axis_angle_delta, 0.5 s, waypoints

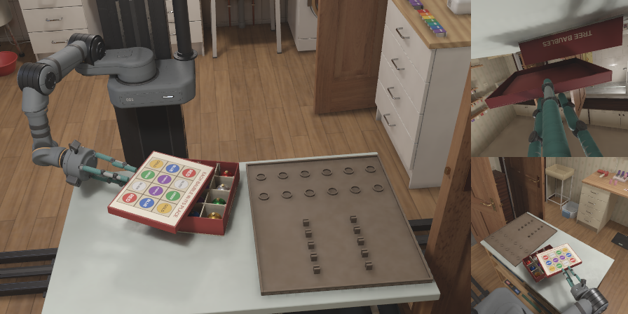R 508 -8 129, 43 90 -7, -80 34 -50, 37. Base. Camera 1798 271 1164, -79 3 -61, 7 100 -4

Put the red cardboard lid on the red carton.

position: -3.3 9.6 -0.1; rotation: -0.07 0.04 1.00 11.1; gripper: 3.1
